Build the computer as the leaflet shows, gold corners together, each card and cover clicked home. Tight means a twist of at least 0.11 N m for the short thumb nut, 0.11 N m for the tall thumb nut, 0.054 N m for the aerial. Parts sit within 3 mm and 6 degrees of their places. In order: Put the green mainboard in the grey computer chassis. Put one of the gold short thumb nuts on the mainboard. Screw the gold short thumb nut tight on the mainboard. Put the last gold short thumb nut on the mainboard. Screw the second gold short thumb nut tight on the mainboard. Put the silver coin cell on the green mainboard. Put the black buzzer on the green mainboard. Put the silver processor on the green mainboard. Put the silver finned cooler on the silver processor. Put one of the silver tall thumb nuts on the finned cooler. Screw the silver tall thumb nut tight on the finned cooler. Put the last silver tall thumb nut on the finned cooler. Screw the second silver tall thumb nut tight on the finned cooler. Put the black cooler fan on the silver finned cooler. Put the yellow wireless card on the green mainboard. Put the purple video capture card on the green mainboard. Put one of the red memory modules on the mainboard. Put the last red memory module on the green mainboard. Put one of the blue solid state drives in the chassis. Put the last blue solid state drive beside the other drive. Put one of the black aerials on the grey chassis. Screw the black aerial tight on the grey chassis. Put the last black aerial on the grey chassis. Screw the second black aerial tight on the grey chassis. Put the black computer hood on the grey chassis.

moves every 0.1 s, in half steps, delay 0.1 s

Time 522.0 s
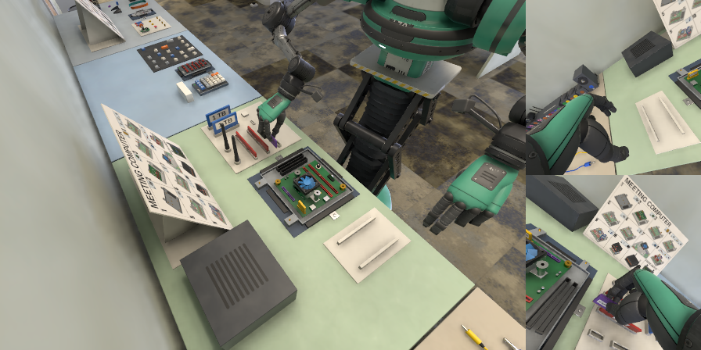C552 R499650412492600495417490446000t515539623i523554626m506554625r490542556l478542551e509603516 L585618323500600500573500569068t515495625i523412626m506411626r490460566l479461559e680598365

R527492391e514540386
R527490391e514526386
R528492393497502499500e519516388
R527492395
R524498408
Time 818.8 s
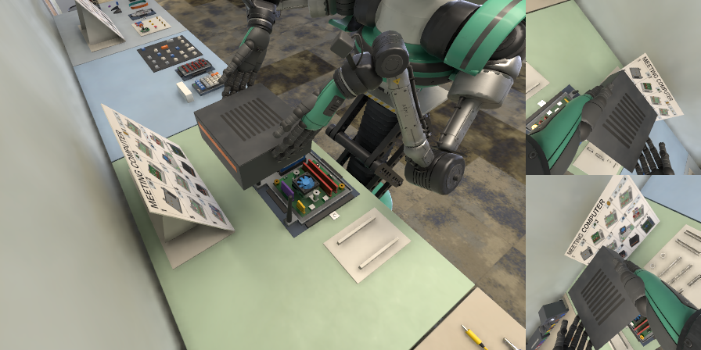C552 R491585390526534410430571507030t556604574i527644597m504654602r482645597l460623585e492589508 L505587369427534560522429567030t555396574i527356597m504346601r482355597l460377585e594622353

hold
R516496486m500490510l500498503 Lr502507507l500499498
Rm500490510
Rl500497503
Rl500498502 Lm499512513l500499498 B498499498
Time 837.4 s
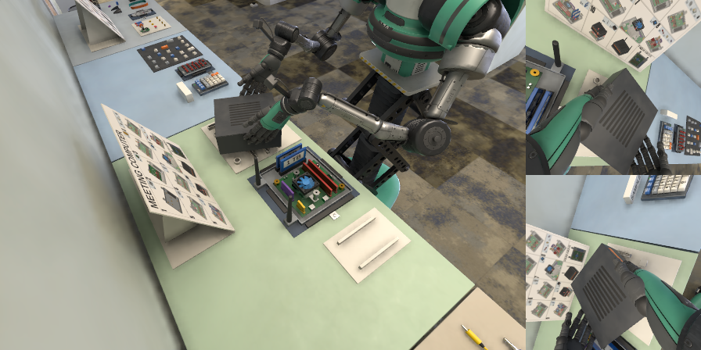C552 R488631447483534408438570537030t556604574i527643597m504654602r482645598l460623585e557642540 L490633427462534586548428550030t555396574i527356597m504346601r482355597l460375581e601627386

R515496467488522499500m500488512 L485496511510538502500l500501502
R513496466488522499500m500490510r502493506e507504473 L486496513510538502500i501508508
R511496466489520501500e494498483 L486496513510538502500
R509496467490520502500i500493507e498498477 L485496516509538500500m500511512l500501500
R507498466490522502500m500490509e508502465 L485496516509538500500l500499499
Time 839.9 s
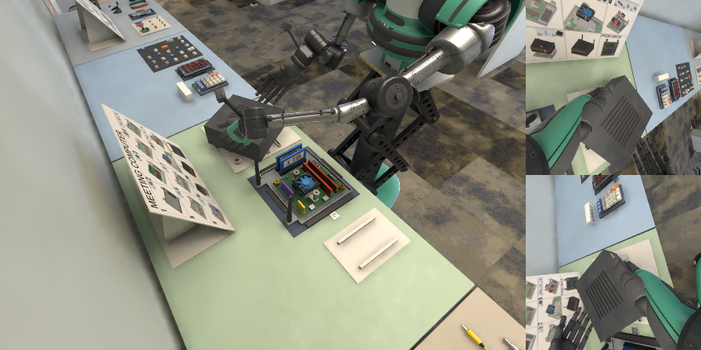C552 R494628445438530427464572560023t556604574i527641599m504644612r483642601l460623585e563644526 L479630416517530594567427511023t555396574i527359600m504357611r482357599l460377585e570600395

R497442503500498500500m500504495 L505442502500498500500i500498497m500495495
R493458508500488500500 L510458502500488500500i500498497m500497497
R487478515500476500500 L516478506500476500500i500498497
R482490519500468500500e484498542 L523492507500468500500
R481496522500464500500e477494557 L527494510502466499500e565554464
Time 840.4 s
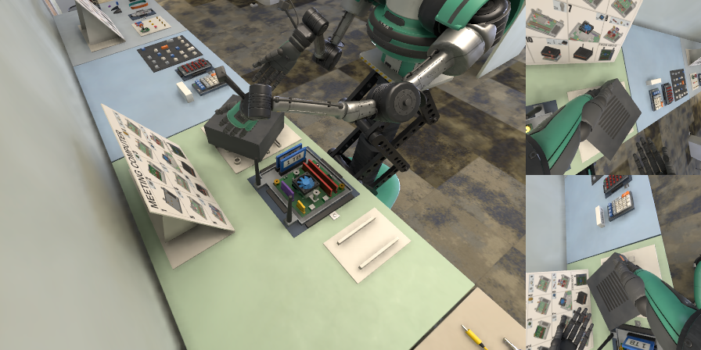C552 R493616447445530422459572556029t556604574i527643597m504653602r483645598l460623585e558642523 L481618417509531595566427517029t555396574i526358599m504347602r482355598l460377585e575603390

R480496523500464500500e477492557 L527496510503464501500
R479498521500464500500 L527498512503464501500
R478500519502464499500 L526498514500464500500
R478500519502462499500e477484546 L525498515500466500500
R475498518500462500500e472478544 L524498518502466499500
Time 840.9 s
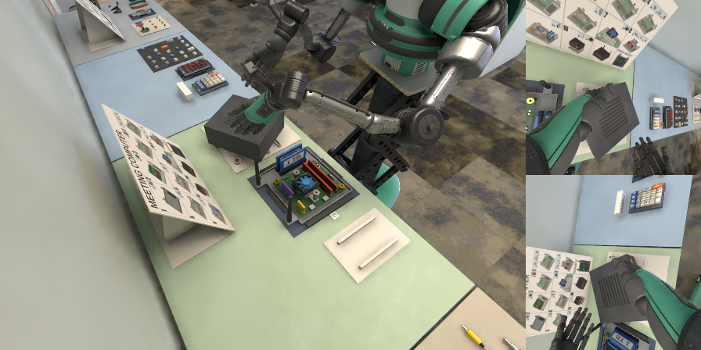C552 R489615451473530409444572541029t556604574i527643597m504653602r483645598l460623585e554640535 L486617419478531593557427538028t555396574i526359600m504347602r482355598l460377585e591616382

R473498517500464500500 L524498518502464499500
R473498512500464500500 L523498520500464500500
R472500511502464499500 L523500520500464500500
R469500510502464499500 L519500522502464499500
R470500507500464500500 L517500523502464499500
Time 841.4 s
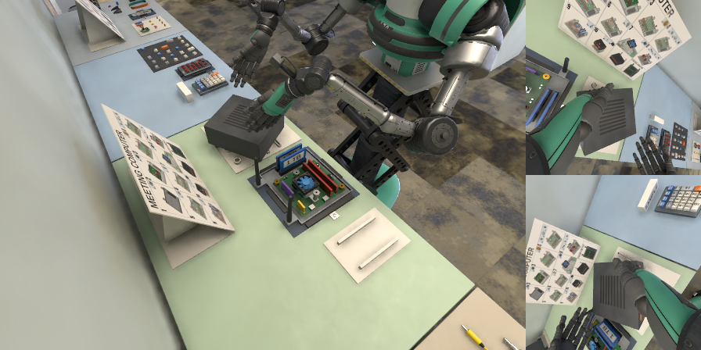C552 R483615455505530405434572520029t556604574i527643597m504653602r483645598l460623585e547635543 L491617424450531581542427554028t555396574i526359600m504347602r482355598l460377585e601621380

R469500505500464500500 L516502526500464500500
R469502505502464499500 L514502526500464500500
R470502501503464501500 L512502527500464500500
R469502499501464502500 L512502525501464502500
R470504496500464500500 L511502528501464502500
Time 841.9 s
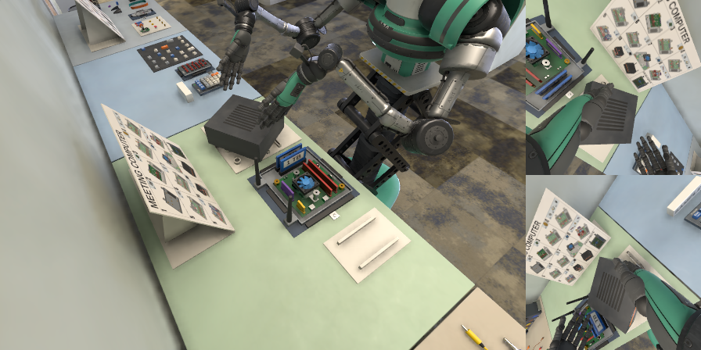C552 R476615457536531412431572498029t556604574i527643597m504653602r483645598l460623585e537627541 L494617429426531560522427565028t555396574i526359600m504347602r482355598l460377585e601626385

R469504494502464499500 L509502529500464500500e477530559
R468504493502464499500 L505504531500464500500e475536575
R468504493500464500500 L505504531502464499500e475532580
R469506490500464500500 L505506531502462499500e474520569
R472504491501468502500 L504504527500466500500
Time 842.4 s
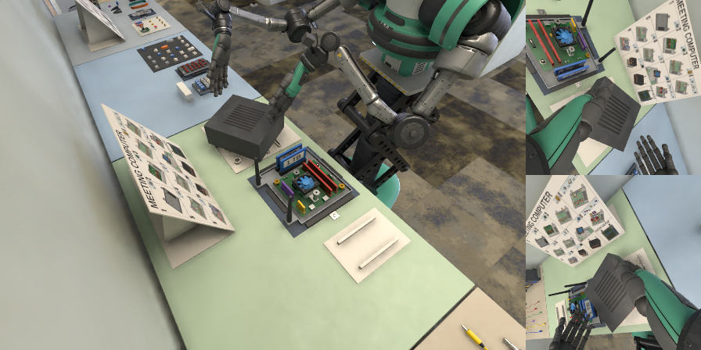C552 R469616456563530429436573475029t556604574i527643597m504653602r483645598l460623585e526614532 L496618436411530533501427569028t555396574i526359600m504347602r482355598l460377585e596634400

R484502494503480501500 L503502516498478501500
hold
hold
R501500502
hold
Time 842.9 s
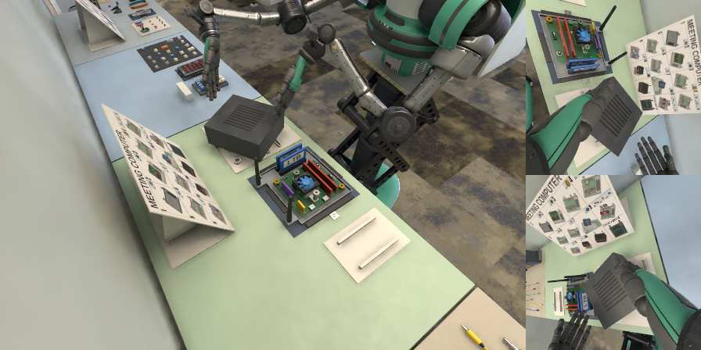C552 R466617455573531440441573465029t556604574i527643597m504653602r483645598l460623585e521604526 L497619439406530517489428568028t555396574i526359600m504347602r482355598l460377585e592634408

hold
hold
R500516496502504499500 L504514494504502498500
R499534494501506497500 L506530489505504498500
R500544491501504497500 L508544488504504498500
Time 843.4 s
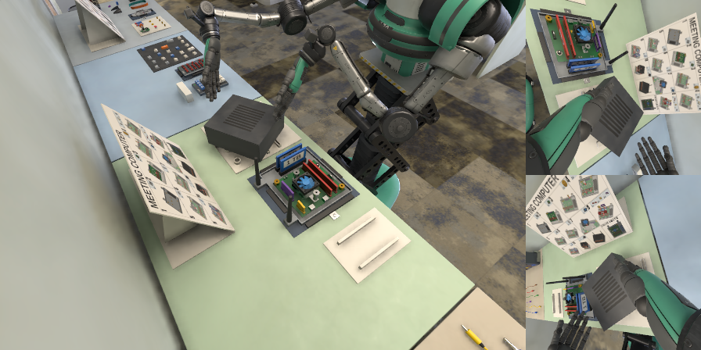C552 R465619454572531438440573467029t556604574i527643597m504653602r483645598l460623585e522605526 L497621438407531519489427567028t555396574i526359600m504347602r482355598l460377585e593635407

R501546493501502497500 L505546491502504499500e535520499
R503548497502502499500 L501548497502502499500e533524515
R504548500 L498546501
R506536499 L495536504
R509524496 L494526505
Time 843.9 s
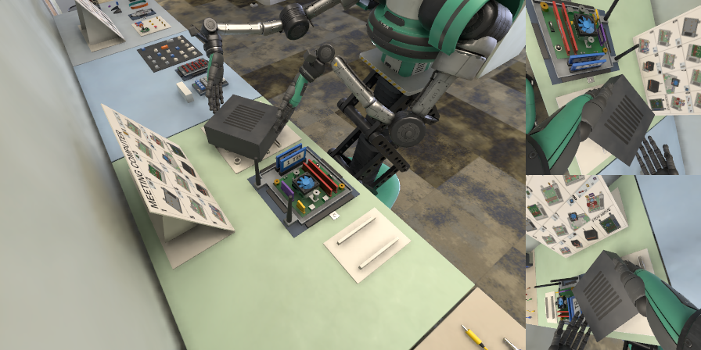C552 R466631453572531437441574469029t556604574i527643597m504653602r483645598l460623585e524609525 L497633437407531521490426566028t555396574i526359600m504347602r482355598l460377585e601640408

R515512493 L489514505
R515504493 L485506507
R515502493 L486500508
R515500493 L486498508i500498497
R516500493 L484498509
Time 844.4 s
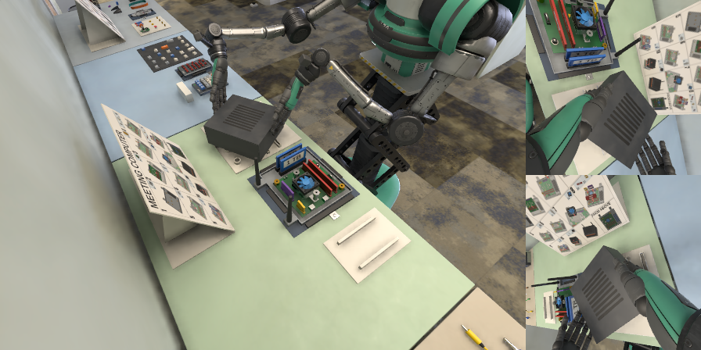C552 R469634452571531437440574469030t556604574i527644597m504654601r483645597l460623585e526613526 L494636438407531521490426566029t555396574i527357598m504346602r482355598l460377585e601640410

R516500491i500500499 L484500509i500499498r500499499
R514500492i500498502m501498503r499498501 L488498508i500499499r500499499
Rm501497504r499497502 L492498506i500500499m500502503
Ri500498503m501496505r499497503l501499501 Lm500503504r500501501
Ri500497504r499498502 Lm500504505r500502502
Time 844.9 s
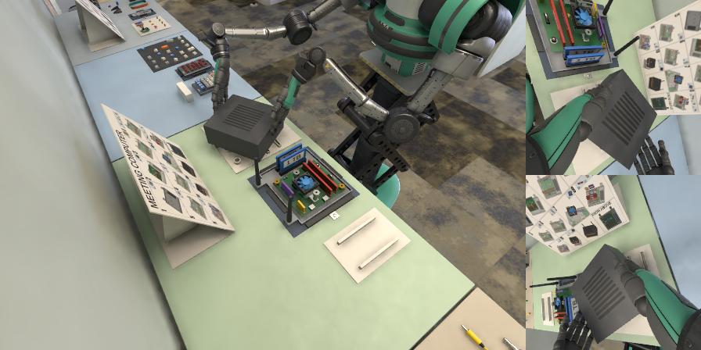C552 R470634451570533437439573471032t556604574i527646593m504657598r482647594l460623584e527615527 L492636439408533520488427567032t555396574i527354594m504344598r483352594l460376584e598639411

Ri500496505m501495506r500496505 Li500502501
Ri500495506m501494507r500495506 Li500502501m500504505r499502502
L494498505i500501500m500505506r499504504
R514500492i500494506m501493508r499497504l500499502 L490498507i500501499r500505504l500502501
R519500489i500494506m501493508r499496504 L486498508i500500498l500502502
Ri500494507m501492509r500496505 L486498508i500500498m500506506r500504504
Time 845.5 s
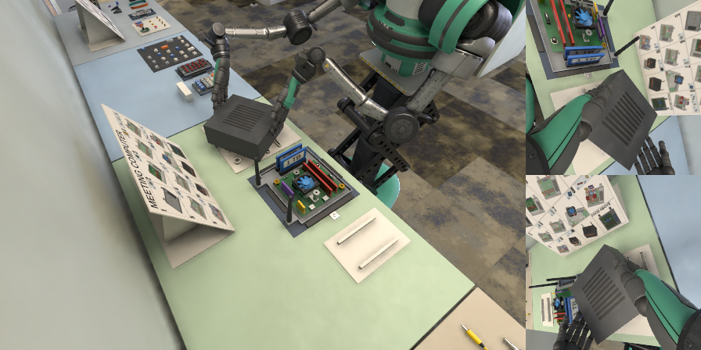C552 R470634451570533436438573471031t556604574i527645594m504656599r482647595l460623584e527616528 L492636439408534519487427567032t555396574i527354594m504344599r482353595l460377584e598639412

Ri501495506l501497503 Li500499497m500506507l499501502
Rm501491510l501496504 Li500500497m500508509r500505506l500502503
Ri500493508m501490511r500494507l501497503 Li500499497l500503504
Ri500493508l500499501 Li501499496m500509510l500503503
Ri500493508m500490511r499494507 Li500501500m500510511r499506507
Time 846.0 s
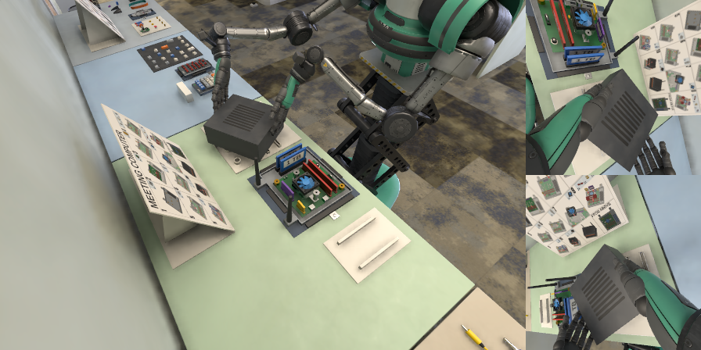C552 R471634451569534436437573472031t556604574i527645594m505655599r483646595l461623585e528616528 L492636439408535519486428568033t555396574i527353591m505343598r482353593l460375583e597639412

Ri500492508m500489511r499494507 Li500502503r499506508
R516498491i500492508 L491492509i499502505m500511512l500504504
R517482490i500492508 L491478509i500502504
R519466489i499493508 L492462506m500512513r500508509
R526454486494498492500i499492508m500490511 L497448499505508511500i500503504m501513513r501509510l500504505e494492487
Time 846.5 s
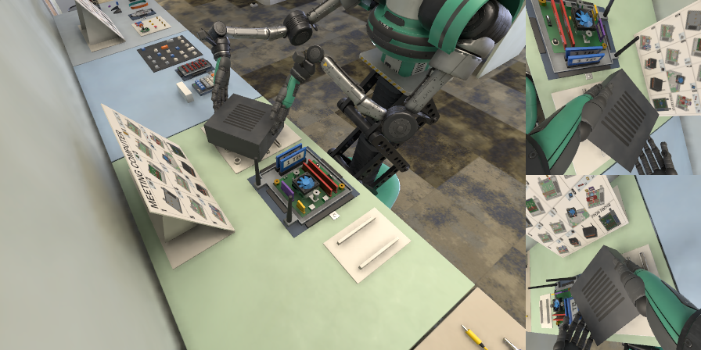C552 R471633451569535436437573472030t556604574i527643596m504654601r483645597l460622586e527616528 L492635439409536519485428568033t555396574i527353592m503344598r481353594l459376584e597639412

R537450481494502492500i499493508m500489511 L507444490505512511500i500504506m501513514r501509510l501503504e502492475
R557448470494508492500 L521440475503520512500i500505506m501513514r501509510l501504505e517496459
R574444460494514492500r499495505 L533436461503528512500m501513513r502509510e533500452
R584440453494518492500m501489511l499500500 L540436453505530511500i501503503m502513513l501503504e542508467
R586438452492518493500 L542434452505532511500i501504505e543508474
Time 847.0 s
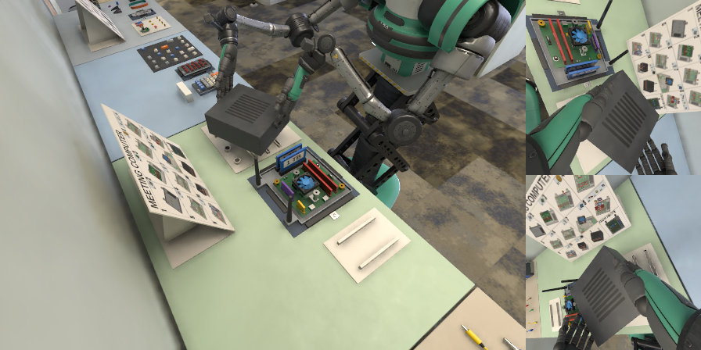C552 R477620447561535429434572479030t556604574i527644597m504654601r482646597l460623585e530620531 L498623433411536527492428568030t555396574i526355595m503346601r481355597l459378586e598637405

R588440451491516491500i500493507r499494506 L541436455503532512500r502507508e539502465
R587442449491516491500r500494507 L541438455503532512500i500504505r502507507l502504504e537494452
R588446442492518493500m501488512 L541444450505532511500e544486442
R587452436490518493500i500492508r500493507l500499501 L543450445505532511500m501512512l502503503e548488447
R586460428490510493500e507502466 L545458444505528511500m501512511l501502501
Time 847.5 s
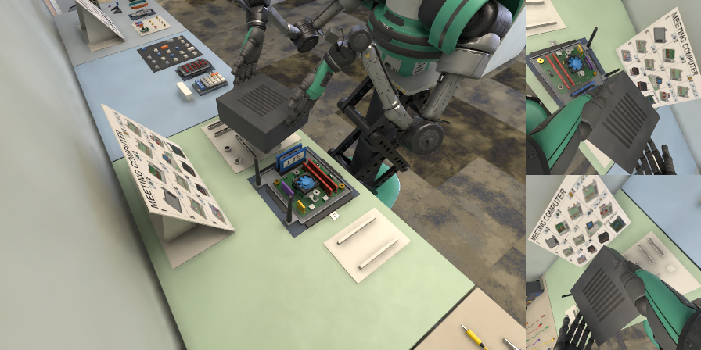C552 R494605437542535417430571495030t556604574i527644596m504654601r482646597l460623585e535625529 L511608418419535546508427568029t555396574i527356597m504347602r482356598l460379587e606635394

R581470423490504493500e494490472 L546468446505520511500r501507507l501501501
R575478419490498493500m501488512l501500500e488484470 L543478445506514508500i499503503l501501501
R572490417490496493500r500493507e488482470 L543488445506514508500
R570494413490496493500e485474472 L542494443
R570496413r500493508e483468473 L541496441506512508500i499504504
